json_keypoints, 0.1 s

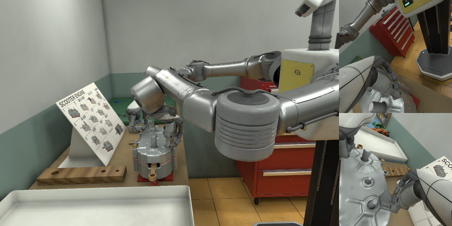R 684 -73 894, -1 -1 -100, 72 70 -1, 0, tips 18 39 122, 19 62 123, 7 47 70, -11 45 62. L 551 76 892, 1 1 -100, 55 83 1, 0, tips 18 -40 122, 19 -64 123, 7 -47 72, -10 -44 63. Base. Camera 546 822 1243, 2 -96 -30, -100 -1 -4
{"right": {"points": [685.1, -71.7, 1014.3, 676.8, -80.0, 894.4, 691.1, -66.0, 894.1], "thumb": [17.8, 39.1, 122.1], "index": [19.1, 62.0, 123.4], "middle": [7.1, 47.0, 69.6], "ring": [-11.0, 45.3, 61.6]}, "left": {"points": [549.8, 75.2, 1011.6, 556.5, 84.3, 891.8, 545.5, 67.6, 891.5], "thumb": [18.0, -40.2, 122.2], "index": [19.4, -63.7, 123.2], "middle": [6.9, -47.4, 71.7], "ring": [-10.5, -44.4, 63.0]}, "base": [0.0, 0.0, 0.000]}

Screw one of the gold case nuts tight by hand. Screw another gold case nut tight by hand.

{"right": {"points": [683.5, -70.0, 1013.2, 673.0, -73.3, 893.3, 692.8, -67.8, 893.1], "thumb": [17.8, 40.6, 121.6], "index": [19.5, 60.0, 123.0], "middle": [7.1, 47.5, 70.7], "ring": [-10.5, 44.7, 62.8]}, "left": {"points": [550.3, 73.3, 1012.7, 559.2, 78.7, 892.7, 541.4, 69.5, 892.7], "thumb": [17.9, -42.1, 121.7], "index": [19.4, -62.7, 122.7], "middle": [6.9, -47.4, 71.1], "ring": [-10.5, -43.3, 63.5]}}
